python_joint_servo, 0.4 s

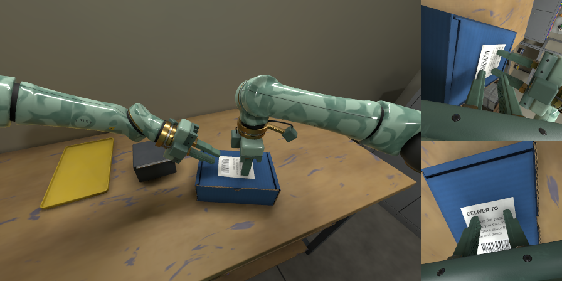R joints 102 26 -85 95 125 -115 21, 534 -95 89, 2 0 -100, -100 7 -2, 36. L joints 123 27 -131 94 1 38 -21, 541 -6 117, -5 -87 -50, 0 -50 87, 20. Torso joints 211. Base. Head 0 40. Camera 209 0 453, 76 0 -64, 0 -100 0
right.servo_j([1.777, 0.456, -1.489, 1.662, 2.187, -2.000, 0.359])
right.gripper.move(0.036)
left.servo_j([2.154, 0.470, -2.289, 1.635, 0.024, 0.657, -0.373])
left.gripper.move(0.020)
torso.move(0.211)
base.move(0.000, 0.000, 0.000)
head.move(0.001, 0.700)

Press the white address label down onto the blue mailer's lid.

right.servo_j([1.832, 0.431, -1.494, 1.635, 2.257, -2.032, 0.379])
left.servo_j([2.449, 0.513, -2.502, 1.870, 0.174, 0.412, 0.131])
left.gripper.move(0.035)
head.move(-0.002, 0.700)
